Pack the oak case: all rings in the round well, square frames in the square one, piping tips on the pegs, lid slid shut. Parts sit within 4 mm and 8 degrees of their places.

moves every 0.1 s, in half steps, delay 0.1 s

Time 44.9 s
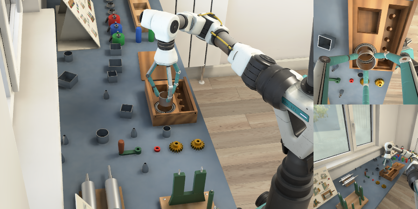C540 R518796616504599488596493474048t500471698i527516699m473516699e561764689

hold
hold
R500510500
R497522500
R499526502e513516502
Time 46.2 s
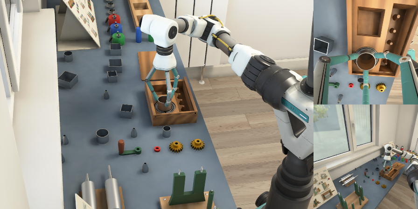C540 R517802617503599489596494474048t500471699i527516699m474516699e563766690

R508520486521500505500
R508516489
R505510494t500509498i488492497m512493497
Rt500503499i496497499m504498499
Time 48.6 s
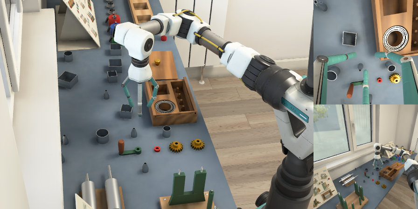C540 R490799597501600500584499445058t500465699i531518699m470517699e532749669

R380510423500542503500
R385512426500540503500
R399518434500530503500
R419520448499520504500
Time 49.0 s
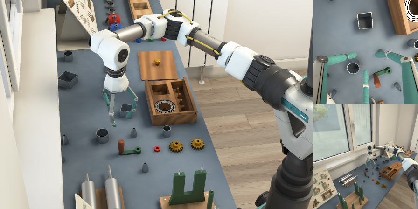C540 R470802585502600501568499427058t500465699i531518699m470517699e521742654

R450514466
hold
hold
hold
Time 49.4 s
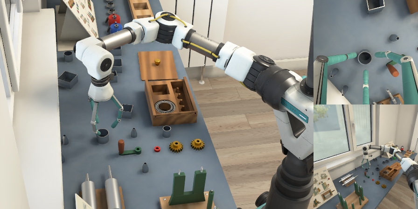C540 R462804579500600501564500423058t500465699i531518699m470517699e518741648

hold
R502518501
R502536501t500502500i498499500m501499500e502500504
R502546501t500503500i496498500m504498500e500500500
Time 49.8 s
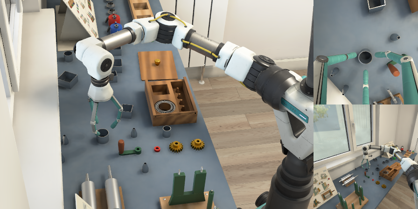C540 R461805579500600500564500423058t500465699i531517699m470517699e518741649

R503538500t500501500i499499500m501499500e500498500
R503524500t500503500i495497500m505498500e500502500
Rt500500501i501501500m499501500
R503502500
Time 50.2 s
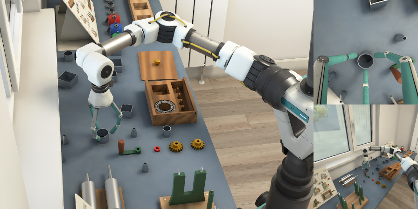C540 R461812580500600500564500423049t500468699i526515699m474515699e518741649

Rt500502500i498499500m502499500
Rt500506500
hold
Rt500501500m500499500
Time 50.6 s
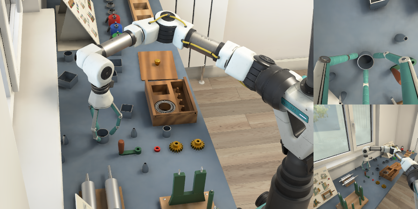C540 R461812580500600500564500423045t500472700i525514699m475515699e518741649

Rt500505499i494496499m507496499
Rt500510497i487492497m513492497
R503492500t500514496i483490495m518490495
R504472501e501484498
R510448503t500512497i483491495e508476503
R531424515497500500500t500511497
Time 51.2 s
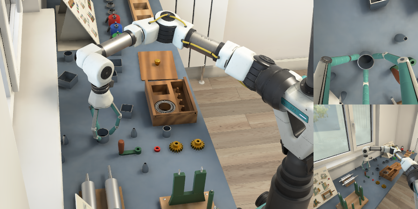C540 R461811580500600500564500423040t500474699i523513699m477514699e519739649

R555414533496500502500
R581426552493502502500
R600444563493500502500
R611466568492500501500
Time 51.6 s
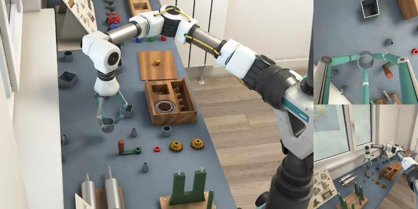C540 R470798585498600498563499423040t500474699i523513699m476514699e526739660

R615480569492500501500
R617486570490500503500
R619490571490500503500
R619490571492500501500
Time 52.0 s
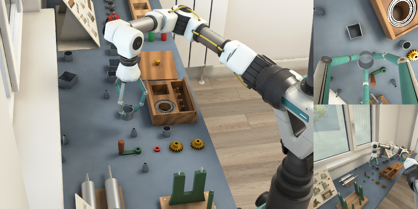C540 R488795596496600492564496423040t500474699i523513699m476514699e539751675

R619492571492500501500
R617492570e587600554
R615496569494500501500e588592542
R601504561e586574538
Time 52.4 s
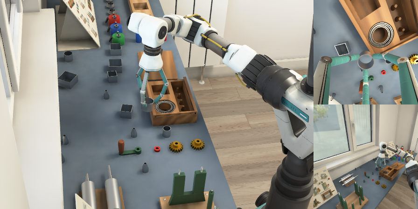C540 R506794608494599487564494423040t500474699i523513699m476514699e552767684

R581508549497500500500e579552530
R552508530
hold
hold
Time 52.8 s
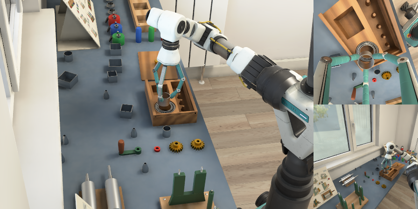C540 R518796616494599485564493423040t500474699i523513699m476514699e562774688

hold
R503496500501500498500
hold
R502504501
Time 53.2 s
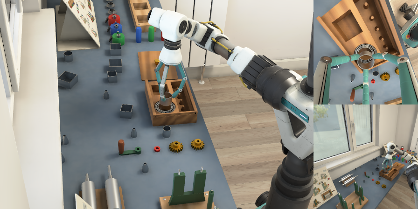C540 R519796616495599486564492423040t500474699i523513699m476514699e562774688

R499516502e520506510
R500522503e528504513
R502520501e525500510
R503514500e520498507
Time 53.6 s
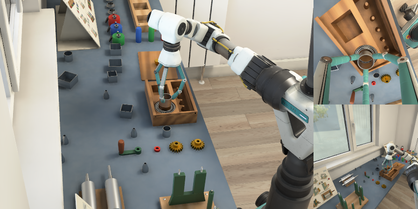C540 R519799617495599486564492423040t500474699i523513699m476514699e565774689

R504510501
R503510502
R503510502499500502500t500510497i482491494m517490494
R503512500503500500500
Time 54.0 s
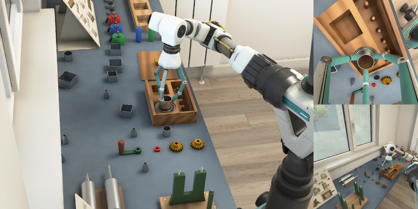C540 R519801617495599486564492423040t500474699i523513699m476514699e566774690

R502516494512500494500
R499518487519500491500
R497522480523500489500
R499520482519500491500
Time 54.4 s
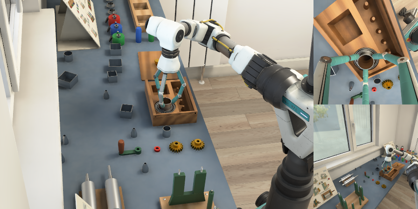C540 R518805616498600494563496423040t500474698i523513699m476513699e562770689

R501514488
R502506494t500505499i491496498m509496498
Rt500501500i500500501m500500501
Rt500499500i501500500m499500500
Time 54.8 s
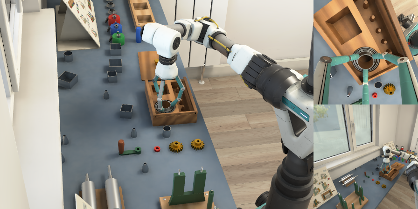C540 R518807615501600499563499423042t500473699i523514699m475514699e558767687

Rt500498500i501501500m499501500
Ri502501500m498501500
Rt500499500i501501500
Ri501501500
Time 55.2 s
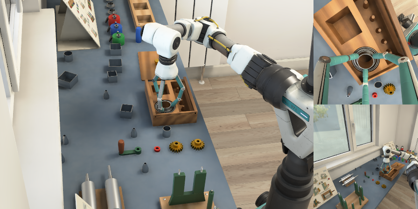C540 R518807615501600499563498423045t500471699i525514699m475513699e558767687

Rm498502500
hold
hold
hold
R492478501m500499500
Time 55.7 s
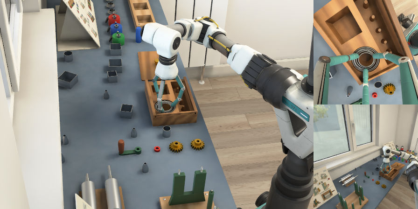C540 R518807615501600499563498423047t500471699i525515699m473515699e558767687

R472460504502500501500
R435454512t500499500i501501500m499500500
R397466519503502502500t500498500i502501500m500501500
R372482526505504504500
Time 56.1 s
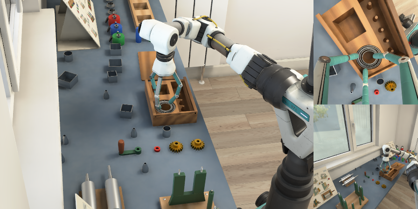C540 R512802616501600499563499423048t500470699i526515699m473515699e554764685

R361494528507504508500m500501500
R360498526507504510500t500499501
R358500528507504510500
R358500528507506510500
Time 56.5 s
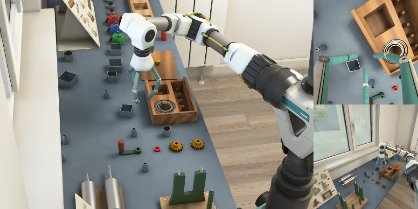C540 R489801620498600502562503421050t500468699i527516699m473516699e545757681

R358500528507506510500e448466460
R360500526507506510500e446464456
R358500528507504510500e443462449
R358500528507504510500e442458443
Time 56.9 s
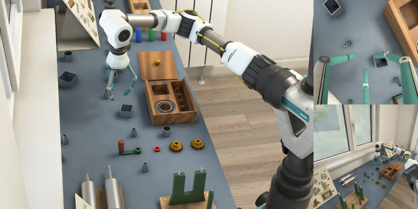C540 R466801625495600506559508420050t500468700i527516699m473516699e536751673

R361500528505504511500
R376506524504504508500
R399510520502502507500
R436506513
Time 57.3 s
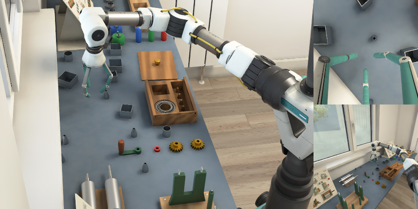C540 R443802629491599508557512419050t500468700i527516699m473516699e527744663

hold
hold
hold
R503498500
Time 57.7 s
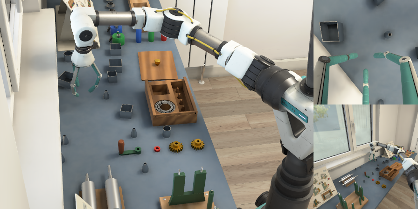C540 R437803631490599509557513419050t500468700i527516699m473516699e526743661

hold
B498498500
B494490500
B487479500
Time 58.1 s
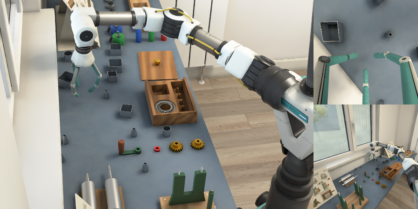C540 R437803631489599509557514419050t500468700i527516699m473516699e526743663

B481468500
B474459500
B470451499
B466446499
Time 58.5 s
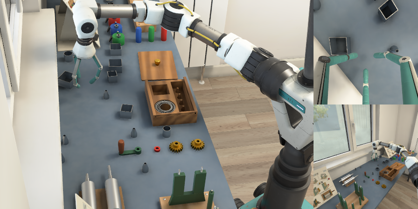C540 R436803651489599509557514419050t500468700i527516699m473516699e525744681

R503496500 B465443499
B464443500
B465445500
B467449499
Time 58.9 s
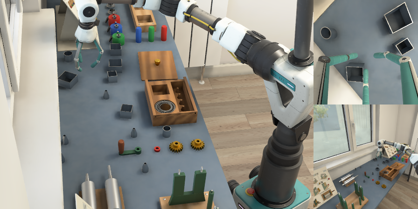C540 R435804679490599509556513419050t500468700i527516699m473516699e524744709

B471455499
B476462499
R505494494502500501500 B482472500
B489482500
